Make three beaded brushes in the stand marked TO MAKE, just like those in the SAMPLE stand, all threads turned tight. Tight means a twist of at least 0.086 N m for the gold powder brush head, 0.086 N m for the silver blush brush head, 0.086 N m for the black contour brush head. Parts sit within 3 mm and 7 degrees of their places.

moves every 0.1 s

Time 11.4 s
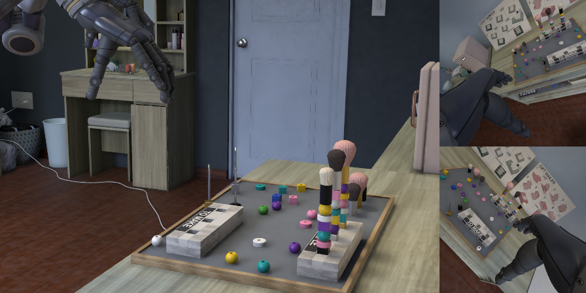C513 R471533489500600500599500489096t515488623i521606624m504606625r487607622l472604602e388532477 L455519570500600500401500511096t515512623i521394624m504394625r487393622l472396602e392515623

R499499499 L499499499
B503501498
B510503493
B519507487
B528510481
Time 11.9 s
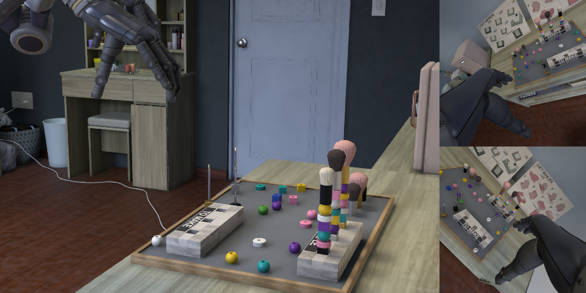C513 R475532486500600500599500486096t515488623i521606624m504606625r487607622l472604602e392532477 L461518567500600500401500514096t515512623i521394624m504394625r487393622l472396602e398515623

R503502500 B537512476
B544514471
B548515467
B551516465
B553516464
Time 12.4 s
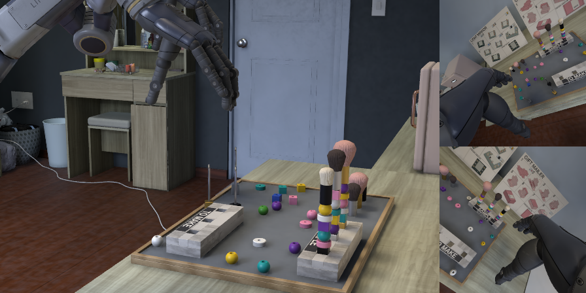C513 R497533474500600500597500475096t515488623i521606624m504606625r487607622l472604602e411532475 L493519557500600500403500525096t515512623i521394624m504394625r487393622l472396602e434515619

B552517465
B549516467
B545514469
B540512473
B533511478
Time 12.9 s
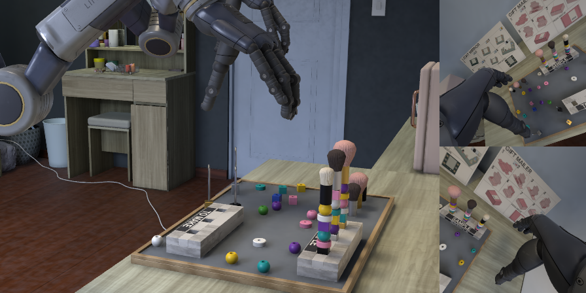C513 R515533461499600500593500464096t515488623i521606624m504606625r487607622l472604602e431533471 L519519543499600500407499536096t515512623i521394624m504394625r487393622l472396602e472515611

B524508484
B514505490
hold
hold
hold
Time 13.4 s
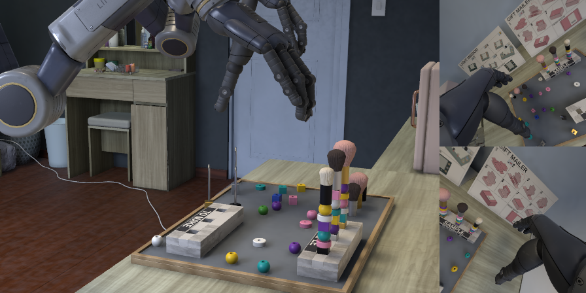C513 R519533457500600500592500461096t515488623i521606624m504606625r487607622l472604602e437533469 L526519539500600500408500539096t515512623i521394624m504394625r487393622l472396602e481515608

hold
hold
hold
hold
hold
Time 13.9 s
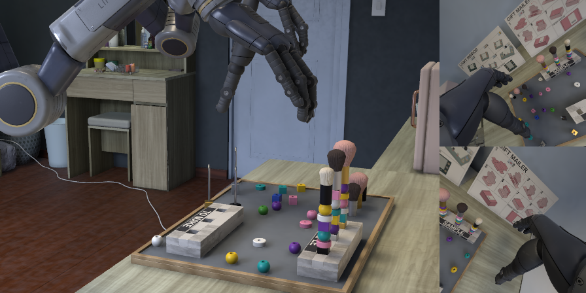C513 R520533456499600500592500461096t515488623i521606624m504606625r487607622l472604602e437532469 L527519539499600500408499539096t515512623i521394624m504394625r487393622l472396602e482515608

hold
hold
hold
Li499500500m500508500r500503501
Li497500500m500530494r500525500l501510505
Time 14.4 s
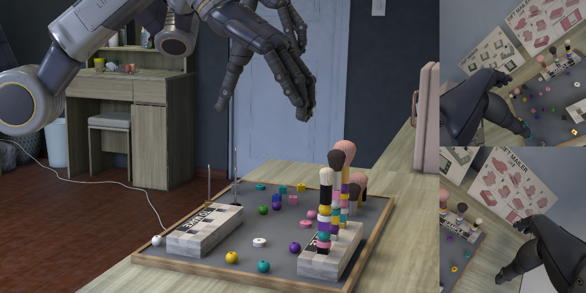C513 R520533456500600500592500461096t515488623i521606624m504606625r487607622l472604602e437532469 L527519539500600500408500539096t515512623i521394624m504395625r487394622l472396602e482515608

Li495500500m501553474r501555484l504540505
Li495500500m502551453r502559458l507562484
Lm502530457r502538446l506552457
Lm501510475r502513462l503525456
Lm500501492l500503475
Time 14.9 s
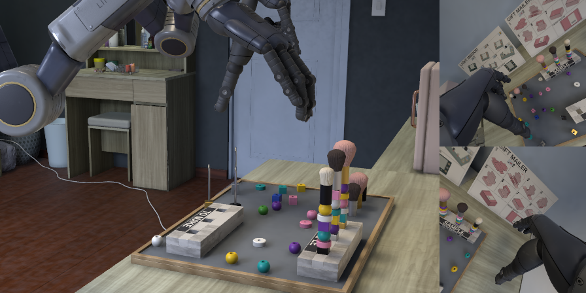C513 R519533456500600500592500461096t515488623i521606624m504606625r487607622l472604602e437532469 L527519539500600500408500539072t515512623i515395624m506456576r490460569l479462566e482515608

Lm500501498r500500496l500500493
Lm500500499r500500498l501500498
Ll501500498
hold
Ll500500498
R497499498 L498502501t500495502i500511502l500499498
R493498495 L496509507t500488502i500517502
R488497492 L492518514500498500500t500489501i500516501
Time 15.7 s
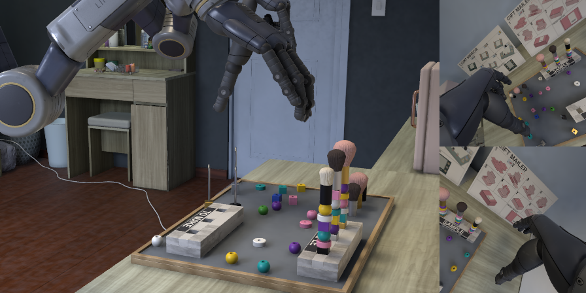C513 R519533455500600500592500461096t515488623i521606624m504606625r487607622l472604602e436533469 L526521540500600500408500539062t515507624i515405626m506456574r490460566l479461560e479516609

R480496487 L489530522500497500500t500488500i500511500
R473495482 L487538527500496500500t500491500i500511500e445529507
R468494477 L485541529500495500500t500489500i500512500e437529502
R466493475 L485540527501495499500t500489500i500511500e437525495
R468494477 L488535523501496499500t500490500i500511500
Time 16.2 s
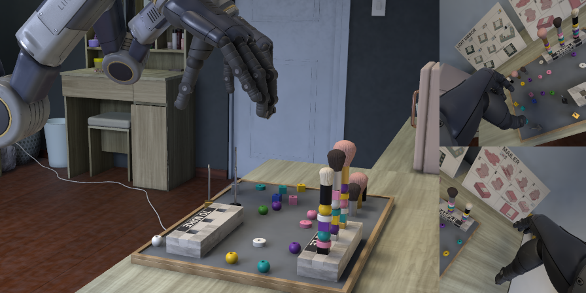C513 R505530446500600500592500461096t515488623i521606624m504606625r487607622l472604602e430536466 L520541554500600500405500532035t515490625i515424626m506456574r490460566l479461560e449531610

R471495479 L491530519500497500500t500490500i500506500e458503503
R475495481 L493527517500497500500t500491500i500505500e477474537
R478496484 L493525517501497500500t500491500e495449559
R480496487 L492524516t500496499i500509498m500500499r500500499l500500499e503445553
R481496488 L493523514499498500500t500499500i500501500m501500500r500499500l500501500e504452537
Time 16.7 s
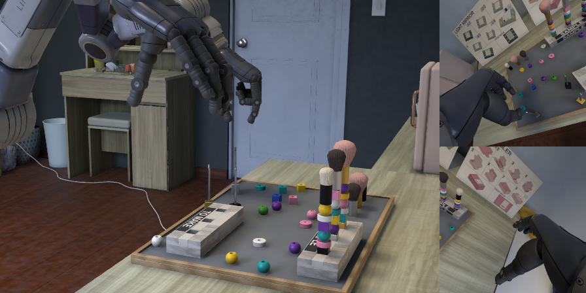C513 R492527436500600500592500461096t515488623i521606624m504606625r487607622l472604602e426538463 L516556563500600501404500527017t515477625i515432625m506456574r490460566l479461560e438516628

R480496485 L493522512499497500500t500496499i500504499m501500500r500499500e504464524
R476496482 L494522509t500489498i501508498m500500498r500500498l500500498e503477514
R476496483 L496518505t500498500i500498500m499500500r500501500l500499500e502488506
R481496487 L497509503e501495502
R488497492 L498502501m500500502e501499500
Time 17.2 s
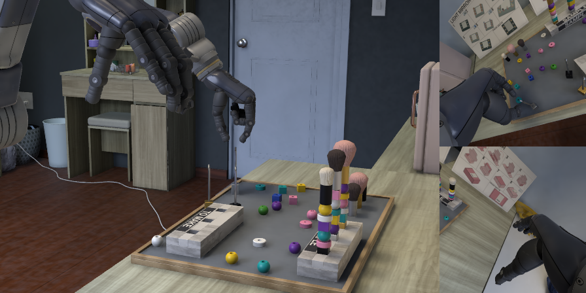C513 R481525428500600500592500461096t515488623i521606624m504606625r487607622l472604602e424538461 L514566568500600500403500524012t515472624i516434625m506456573r490460565l478461559e439504635

Lm500500501
hold
Ll501501500
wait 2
Lr500499500
R497499499
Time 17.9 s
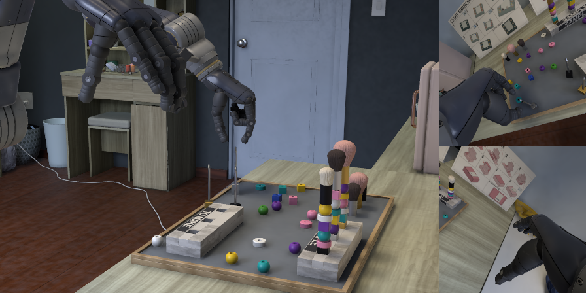C513 R480525427500600500592500461096t515488623i521606624m504606625r487607622l472604602e424538461 L514566568500600500403500524015t515474624i516432625m506456574r490460566l479461560e439504635

L498498499
hold
L499499500
hold
L499500500500499500500
L501503500500493500500e506504497
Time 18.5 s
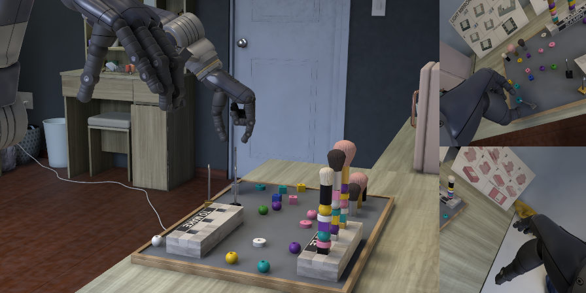C513 R479525427500600500592500461096t515488623i521606624m504606625r487607622l472604602e424538460 L514566567500600500403500524015t515474624i516432625m506456574r490460566l479461560e438505635

L504507501500486500500e512506496
L506510502500482500500e517508494
L507511502500482500500e519507494
L505516501500488500500e518503495
L501524500501494500500e515501497
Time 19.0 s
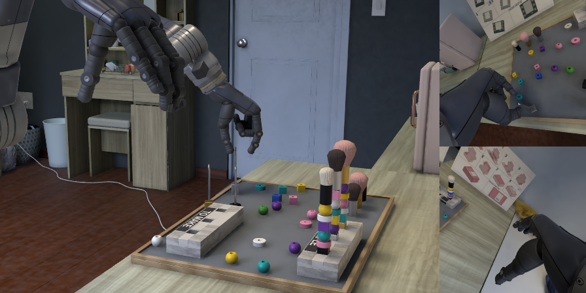C513 R480525427500600500592500461096t515488623i521606624m504606625r487607622l472604602e424538460 L517574568499600500400499496015t515474624i516432625m506456574r490460566l479461560e447507633

L499533500e517498498
L499538500500500499500e513503495
L499534500e504509493
L498525499
L498513500
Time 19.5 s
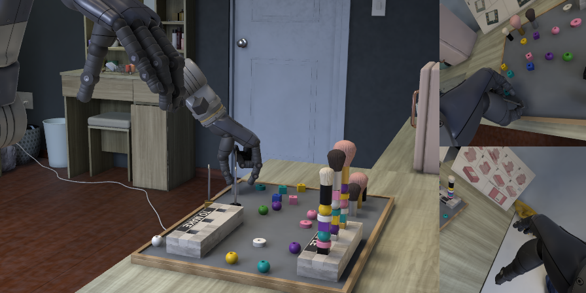C513 R479525427500600500592500461096t515488623i521606624m504606625r487607622l472604602e424538461 L517590568500600500400500495016t514475624i516432625m506456574r490460566l479461560e451510630

hold
hold
hold
hold
hold
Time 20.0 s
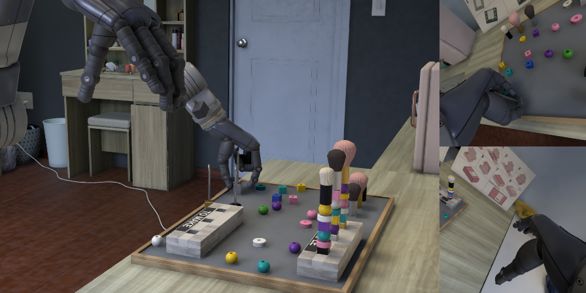C513 R480525427500600500592500461096t515488623i521606624m504606625r487607622l472604602e424538461 L517591568500600500400500495015t515475624i516432625m506456574r490460566l479461560e451511630

L497499498
L497500496
hold
L498499499
hold
L499499500
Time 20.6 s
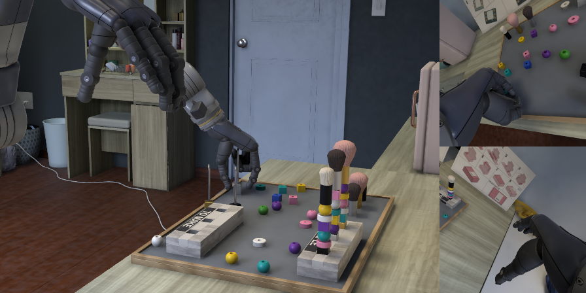C513 R480525427500600500592500461096t515488623i521606624m504606625r487607622l472604602e424538461 L516591567500600500400500495015t515475624i516432625m506456574r490460566l479461560e450511629

Lt500496500i500503500
Lt500489500i500510500
Lt500496499i500503499
Lt500498500i500501500
Lt500499500i500501500
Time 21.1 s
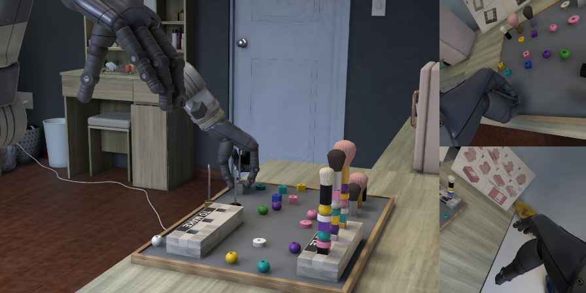C513 R479525427500600500592500461096t515488623i521606624m504606625r487607622l472604602e424538461 L516591567500600500400500495007t515469624i516437625m506456574r490460566l479461560e450511629

Lt501493499i501507499m500500499r500500499l500499499
Lt501488497i502513497m500500497r500500497l500500497
Lt500499500i499500500m500501500r500500501l500500501
Lt500495499i500504499m500500499r499500500l500500501
Lt501489497i501510497m500500497r500499498l500499498
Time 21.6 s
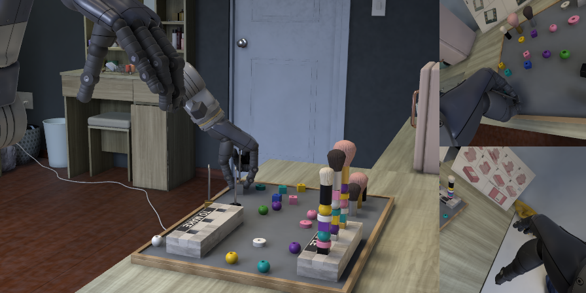C513 R479525427500600500592500461096t515488623i521606624m504606625r487607622l472604602e424538461 L516591567500600500400500495004t515467624i515439625m506457573r490460565l479461559e450511629

Lt501486495i502513495m500500497r500500497l501500497
L499498500m500500497r500500497l501500497
L499495500t501486496i502513496m500500497r500500497l501500498
L499485499m500500497l500500498
L498474496500501500500m500500497r500500497l500500498
